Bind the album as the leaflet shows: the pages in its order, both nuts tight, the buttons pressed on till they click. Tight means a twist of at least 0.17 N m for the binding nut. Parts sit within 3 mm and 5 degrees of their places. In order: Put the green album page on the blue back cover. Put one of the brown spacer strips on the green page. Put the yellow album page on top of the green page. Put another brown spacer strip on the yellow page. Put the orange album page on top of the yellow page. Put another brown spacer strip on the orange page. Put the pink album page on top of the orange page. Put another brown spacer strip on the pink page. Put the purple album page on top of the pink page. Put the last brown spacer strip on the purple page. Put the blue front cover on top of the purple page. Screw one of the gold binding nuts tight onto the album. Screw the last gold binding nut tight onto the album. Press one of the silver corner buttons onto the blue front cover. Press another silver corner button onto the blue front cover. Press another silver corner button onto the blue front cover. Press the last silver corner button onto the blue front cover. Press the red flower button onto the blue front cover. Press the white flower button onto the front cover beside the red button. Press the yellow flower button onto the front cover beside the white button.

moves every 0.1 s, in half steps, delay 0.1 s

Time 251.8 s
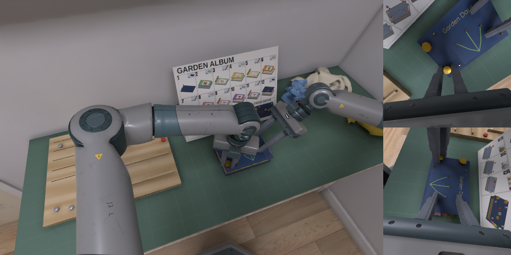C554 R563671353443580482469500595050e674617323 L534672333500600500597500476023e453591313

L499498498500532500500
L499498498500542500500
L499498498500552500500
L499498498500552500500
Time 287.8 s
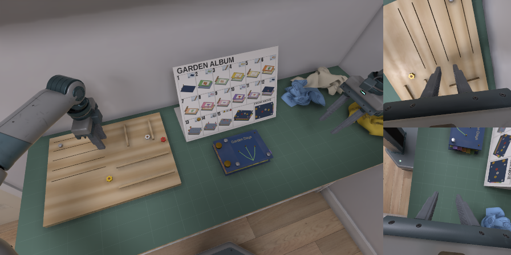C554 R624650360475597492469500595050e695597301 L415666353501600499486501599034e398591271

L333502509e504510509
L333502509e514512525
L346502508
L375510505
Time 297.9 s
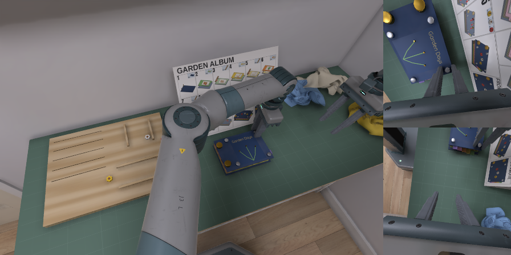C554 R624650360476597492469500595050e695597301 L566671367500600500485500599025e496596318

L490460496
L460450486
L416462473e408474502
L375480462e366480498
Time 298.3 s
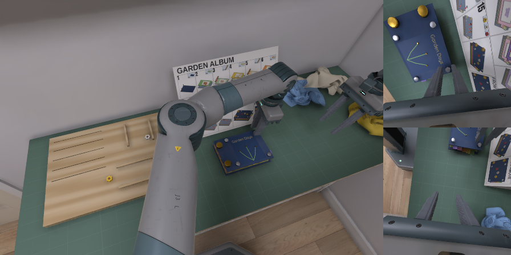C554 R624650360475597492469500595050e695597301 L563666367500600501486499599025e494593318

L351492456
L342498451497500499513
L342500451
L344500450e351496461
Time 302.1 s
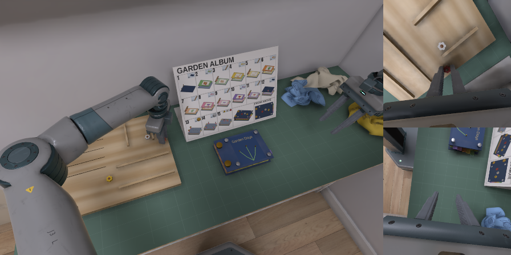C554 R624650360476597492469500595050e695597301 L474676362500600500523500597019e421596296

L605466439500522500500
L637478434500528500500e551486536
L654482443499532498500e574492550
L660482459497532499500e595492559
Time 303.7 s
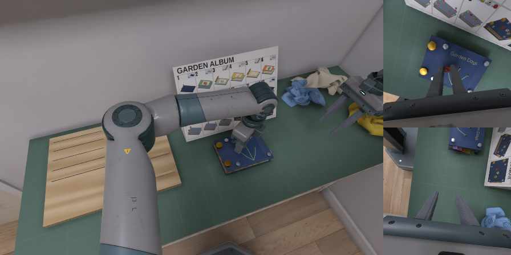C554 R624650360476597492469500595050e695597301 L546668347500600500567500574019e467593316

L499498498
L499498498
L500500500
L502504499
L501510497
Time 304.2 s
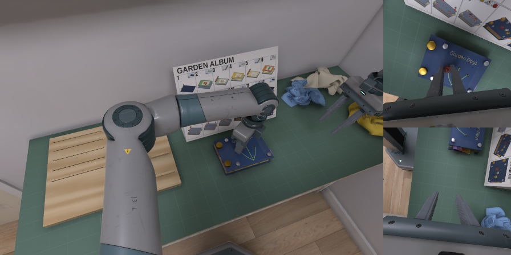C554 R624650360476597492469500595050e695597301 L547668347500600500567500574019e467593316

L501512497
L499512498
L499512498
L499514496
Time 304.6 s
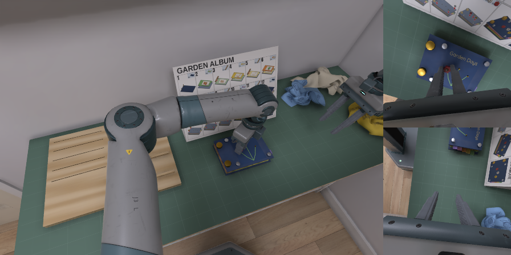C554 R624650360476597492469500595050e695597301 L547670347500600500567500574019e468594317

L499514496
L499514498
L499514498
L499498498
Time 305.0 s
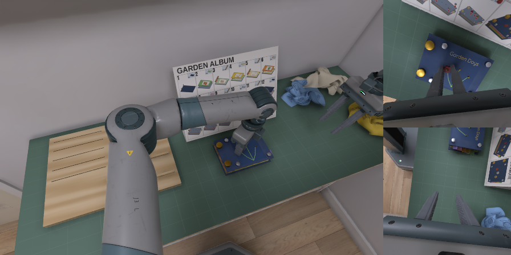C554 R624650360476597492469500595050e695597301 L547672347500600500567500574019e468595317

hold
hold
hold
hold
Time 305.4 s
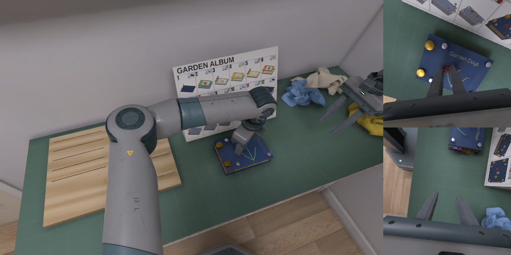C554 R624650360476597492469500595050e695598301 L547672347500600500567500574019e468595317

hold
L497498499500500500514
L497498499500500500509
hold
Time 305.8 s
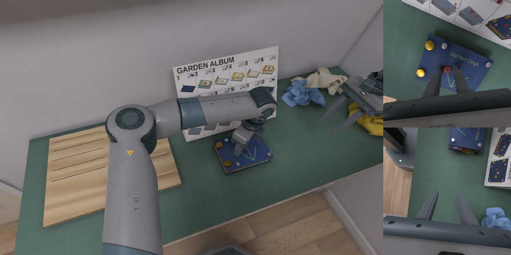C554 R624650360476597492469500595050e695597301 L547672347500600500567500574033e468595317

hold
L497492497
L486470497500496500500
L463454500500488500500
L416458501500472500500
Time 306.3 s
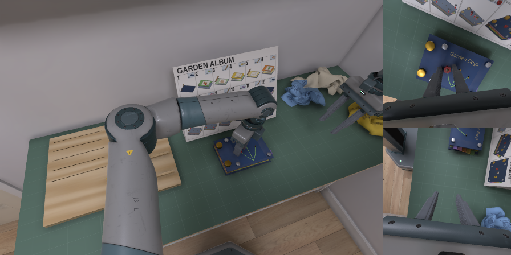C554 R624650360476597492469500595050e695597301 L546671347500600500567500574028e467595316

L372474502500458500500
L339490502500448500500e366490457
L327498505500446500510
L326502507500446500500
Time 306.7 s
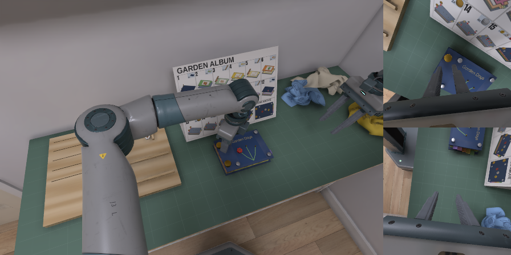C554 R624650360475597492469500595050e695597301 L530665348500600500551500586028e452592312

L328502513500446500500
L330504523500444500500
L331504535500442500500e410500443
L334504547498442501500
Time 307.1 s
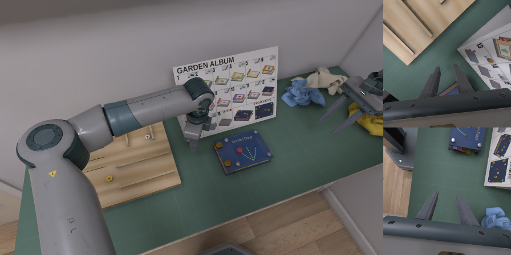C554 R624650360475597492469500595050e695598301 L502666350500600501522499598038e431592302

L337504555498444501500
L339504556500444500500
L351508553500448500500
L379512542501458502500
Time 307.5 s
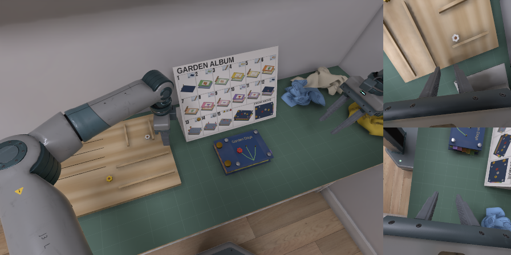C554 R624650360475597492469500595050e695597301 L475667359501600500490501599038e419592294

L414516528501472502500
L452512515501484502500
hold
hold
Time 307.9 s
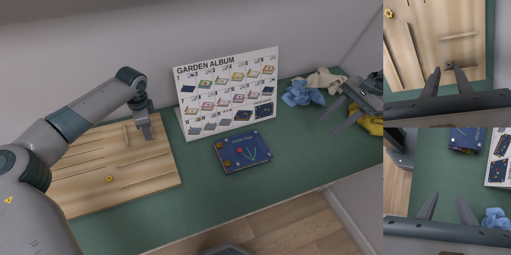C554 R624650360476597492469500595050e695597301 L458669364501600499470501595038e416595291

hold
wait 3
L501498497
hold
hold
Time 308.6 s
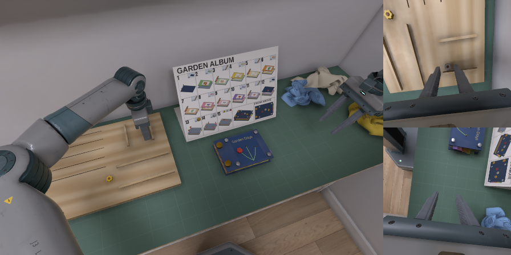C554 R624650360476597492469500595050e695597301 L458670365500600500469500595038e416595291

hold
L498512501502508499491
L498522501502514499500e503508503
L498530501
L498526501500508500500
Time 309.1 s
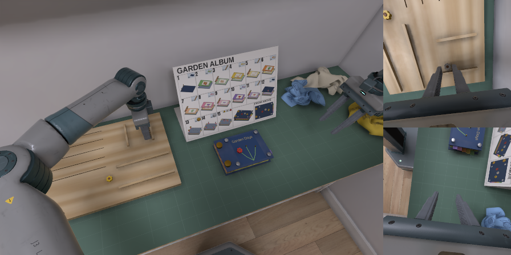C554 R624650360476597492469500595050e695597301 L458671365500600500472500596029e416596291

L499522498
L499518498
hold
hold
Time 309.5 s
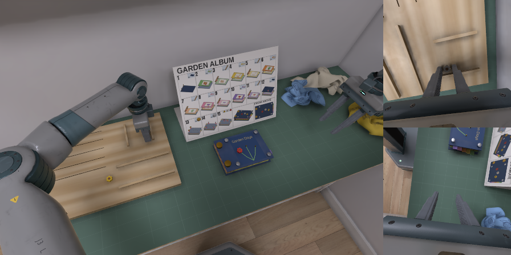C554 R624650360476597492469500595050e695597301 L458675365500600500476500597029e416597291

hold
L499500498500500500471
hold
hold
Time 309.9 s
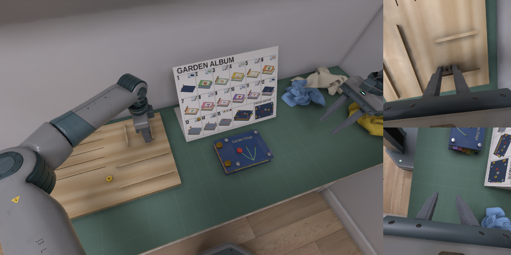C554 R624650360476597492469500595050e695597301 L458676365500600500476500597019e416598291

hold
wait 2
L505474496
L518450491
L561446480
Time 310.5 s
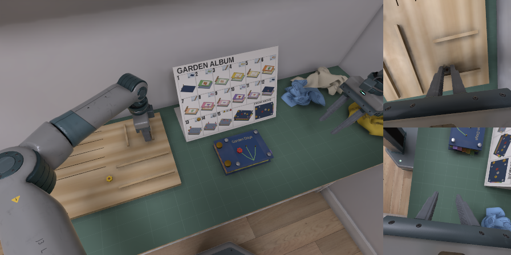C554 R624650360476597492469500595050e695597301 L458675365500600500476500597019e416597291

L605462467500498500500
L639482455e545484536
L653488452500498500500e553486541
L656488453500498500500
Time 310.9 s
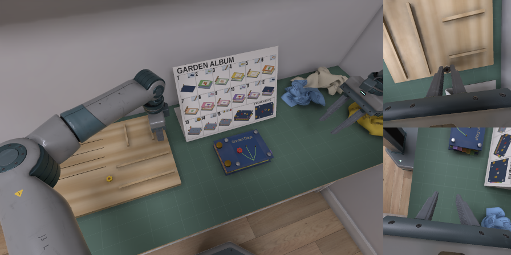C554 R624650360476597492469500595050e695597301 L475669360500600500475500597019e419594294

L656488455
L659488460499496498500
L659490466
L661490477499496498500e609498557
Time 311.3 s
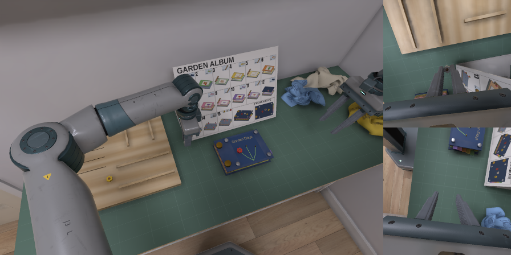C554 R624650360476597492469500595050e695598301 L500667354500600500473499596019e430592302

L663490487e622494557
L664490495
L663490497500498500500
L661490498
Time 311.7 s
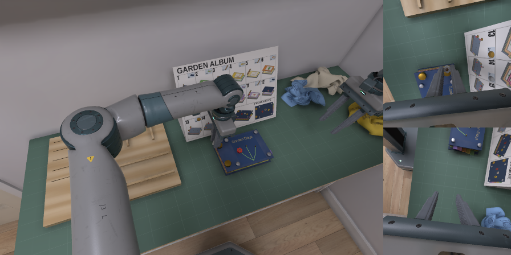C554 R624650360476597492469500595050e695598301 L527666352500600500472500596019e449591311

L653492499502496499500
L620502499
L584514499e575510511
Re499500503 L542516498
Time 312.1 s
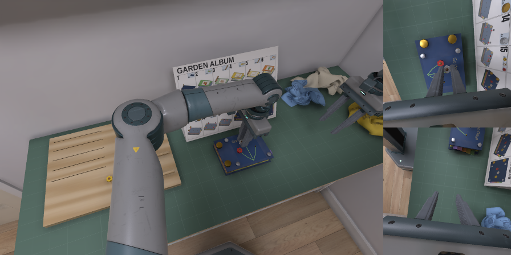C554 R624650360476597492469500595050e695598301 L551666352499600500470500595019e472592317

hold
hold
hold
hold
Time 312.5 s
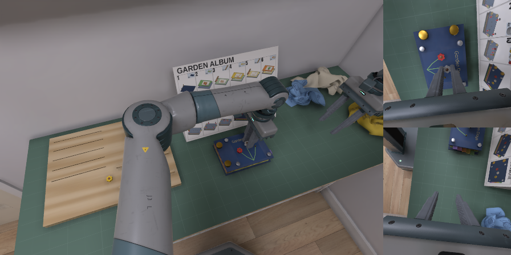C554 R624650360476597492469500595050e695597301 L554668352500600500470500595019e477593318

hold
hold
hold
L497498497
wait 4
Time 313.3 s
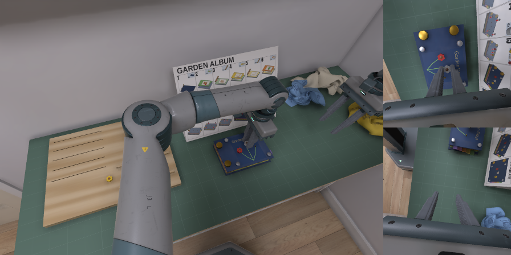C554 R624650360476597492469500595050e695597301 L554667352500600500470500595019e476593318

L499502498
L499504498
L499508498
L499510498
L499512498
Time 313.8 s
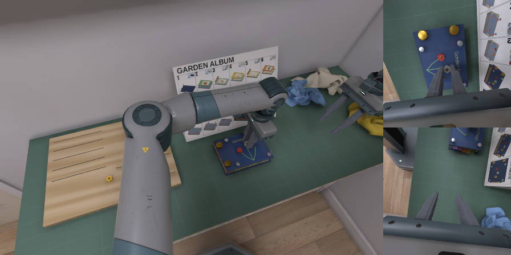C554 R624650360476597492469500595050e695597301 L554669352500600500470500595019e477594318

L499514498
L499514498
L499514498
L499512496
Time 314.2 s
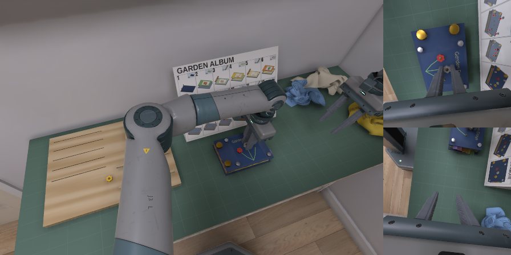C554 R624650360476597492469500595050e695597301 L554671353500600500470500595019e477595318

L499512496
L499512498
L499498498
hold
hold
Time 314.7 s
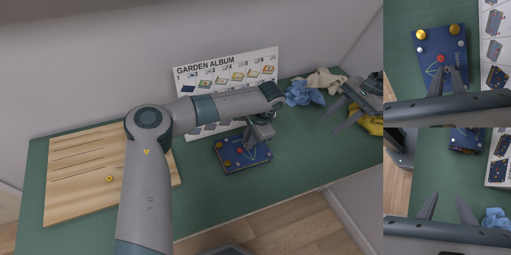C554 R624650360476597492469500595050e695597301 L554671352500600500470500595019e477596318

hold
hold
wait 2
L499498498499500498515
L499498498499500498509
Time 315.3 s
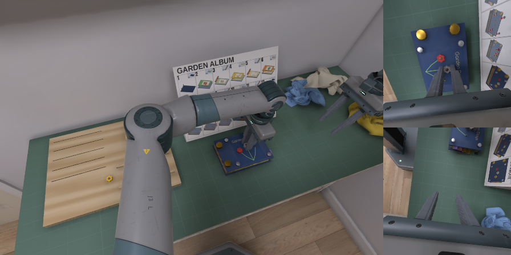C554 R624650360476597492469500595050e695597301 L554671352500600500470500595019e477596318

hold
hold
L494488496
L484466493
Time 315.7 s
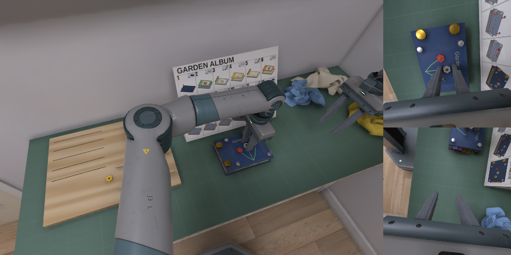C554 R624650360476597492469500595050e695597301 L554671353501600500470501595028e476596318

L456454487
L411464477
L371482468e378488476
L347496462e356492463
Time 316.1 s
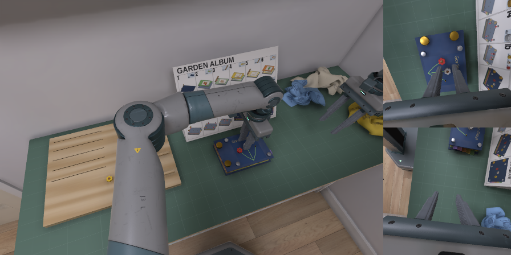C554 R624650360475597492469500595050e695597301 L549666351501600500470500595028e470593317

Re499502503 L339500459500500500510
L338502457
L338502457
L338504457
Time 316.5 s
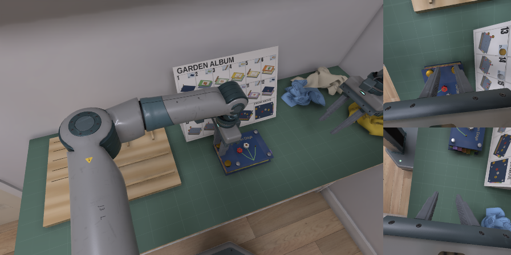C554 R624650360475597492469500595050e695598301 L524666345501600501470500595038e446591310

L338504457
L338502457
L338502457
L338502457e386500397
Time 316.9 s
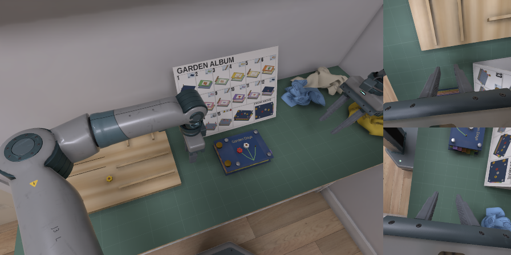C554 R624650360475597492469500595050e695597301 L497667339501600501470500595038e423593297

L338502457e394496392
L339502459
L339502459
L339502459
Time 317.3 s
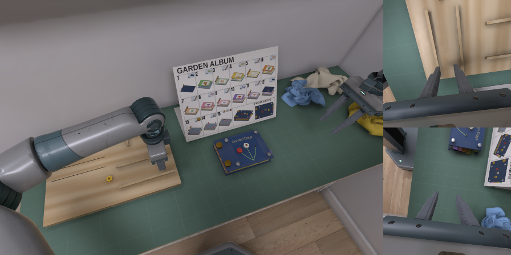C554 R624650360475597492469500595050e695598301 L471667332501600501470500595038e404592279

L339502459e427502383
L341504458e437502385
Re497496503 L355506461e454500400
L383514467
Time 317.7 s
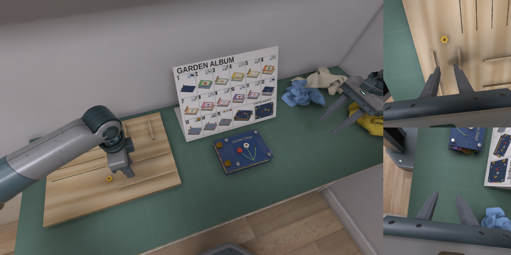C554 R624649360475597492469500595050e695597301 L445668326501600500470500595038e391593259

L420514478
L457510489
hold
hold
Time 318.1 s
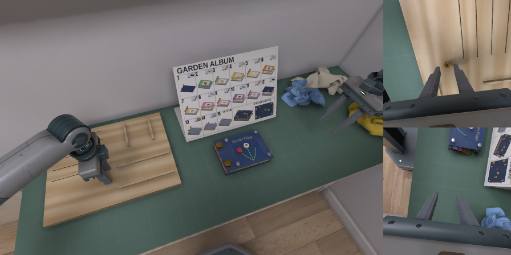C554 R624650360476597492469500595050e695597301 L429670322501600500470500595038e387594248

hold
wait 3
L502498499
hold
hold
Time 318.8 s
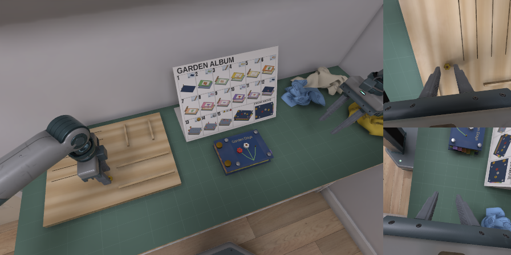C554 R624650360476597492469500595050e695597301 L429670322501600500470500595038e387594248

hold
L499502498500480500496
L499506498500460500500
L499508498500440500500
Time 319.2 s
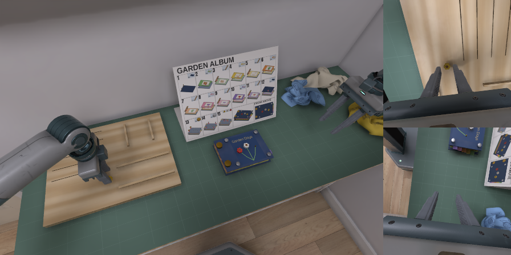C554 R624650360476597492469500595050e695597301 L429670322501600500466500594034e387594248

L499510498500434500500
L499514498500444500500
L501518497500460500500
L501524497500478500500
